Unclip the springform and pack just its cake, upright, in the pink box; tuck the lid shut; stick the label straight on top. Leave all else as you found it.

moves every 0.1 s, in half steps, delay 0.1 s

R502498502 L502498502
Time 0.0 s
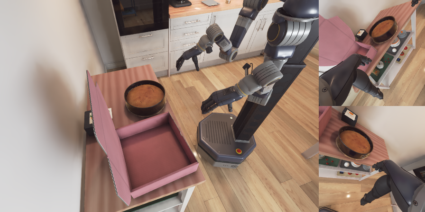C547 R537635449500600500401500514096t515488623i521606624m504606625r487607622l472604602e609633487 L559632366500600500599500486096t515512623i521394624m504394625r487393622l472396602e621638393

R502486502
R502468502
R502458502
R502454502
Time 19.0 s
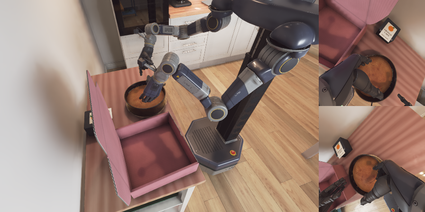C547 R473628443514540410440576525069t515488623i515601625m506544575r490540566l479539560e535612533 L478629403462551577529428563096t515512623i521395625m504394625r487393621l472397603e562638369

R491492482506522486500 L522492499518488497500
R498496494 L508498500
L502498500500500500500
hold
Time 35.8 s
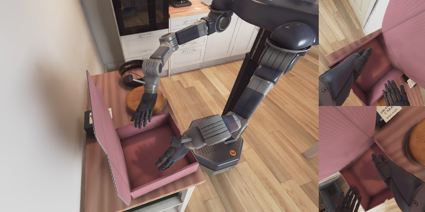C547 R483627347525543413445580524029t556604574i527643596m504653602r482643600l460623585e509595458 L495627326440543567509420560030t556396574i527357597m505347602r482355597l460378587e572636347

R492460570498504500500 L490460558500506500500e484490502
R489480596500508500500 L484480582500508500500e491504518
R489494610500508500500e489514598 L481494597500510502500e491512530
R489500616500508500500e497520602 L481498601500510502500e491512532
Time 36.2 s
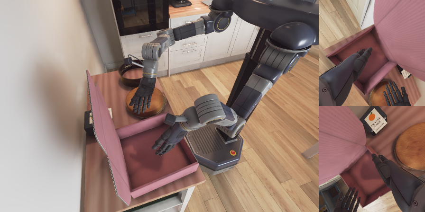C547 R480621369520543412446580527029t556604574i527643596m504653602r483643600l460623585e506597477 L491622345444543571514420559030t556396574i527357597m505347602r482355597l460378587e569636350

R487500614500508500500e507522600 L481500599500510500500
R487500612500508500500e515522598 L481500597500510500500
R487500612500508500500e521518595 L481500599500510500500
R489500614500510500500e529518591 L483498599500510500500
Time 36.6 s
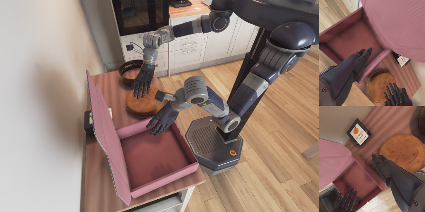C547 R478621391514543411448580530029t556604574i527643596m504653602r483643600l460623585e509601499 L488622364449543574517420558030t556396574i527357597m505347602r482355597l460378587e567638357

R487498614500510500500e534518587 L483498599500510500500
R487500612500508500500e540518583 L481500599502510500500
R489500610500508500500e546518577 L481500597502508500500
R489506602500506500500e548518567 L484504586500506500500
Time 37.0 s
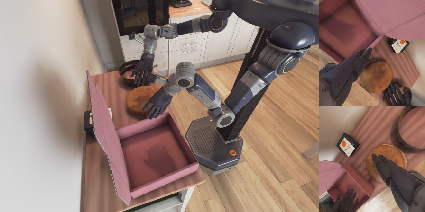C547 R474621417507543410450580534029t556604574i527643596m504653602r483643600l460623585e519605519 L484622387454543578521420556030t556396574i527357597m505347602r482355597l460378587e563638364

R489514592500504498500e546518555 L488512576500506500500
R490520574e541518541 L492520562
R492520556 L495520548
R497512530 L499512524500500502500
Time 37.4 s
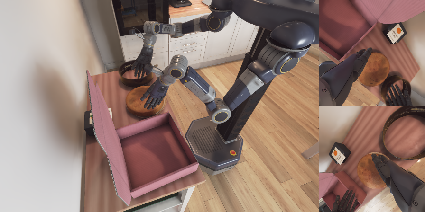C547 R472625435506542409451580534029t556604574i527643596m504653602r483643600l460623585e528610529 L481626401457543579522420556030t556396574i527357597m505347602r482355597l460378587e563638369

R500502508
hold
L502498498
hold
